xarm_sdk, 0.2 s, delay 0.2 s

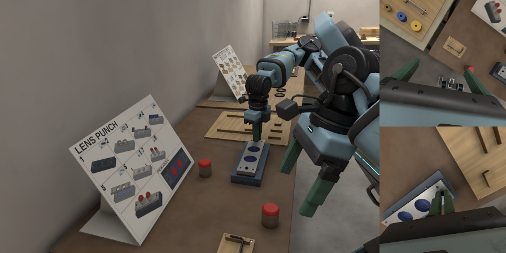R 402 -321 55, 0 0 -100, -68 -73 0, 8. L 449 255 246, 34 -1 -94, -1 -100 1, 110. Base. Camera 606 680 556, 5 -91 -40, -100 -2 -7
right.set_servo_cartesian([402.1, -321.4, 54.9, 179.9, 0.0, -42.8])
right.set_gripper_position(59)
left.set_servo_cartesian([449.3, 255.2, 245.6, 179.5, -20.1, -0.2])
left.set_gripper_position(850)
base.move(0.0, 0.0, 0.0)

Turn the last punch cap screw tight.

right.set_servo_cartesian([402.2, -321.2, 54.9, 179.9, 0.0, -43.0])
right.set_gripper_position(175)
left.set_servo_cartesian([449.5, 255.5, 245.4, 179.5, -20.1, -0.2])
base.move(0.1, -0.1, 0.0)
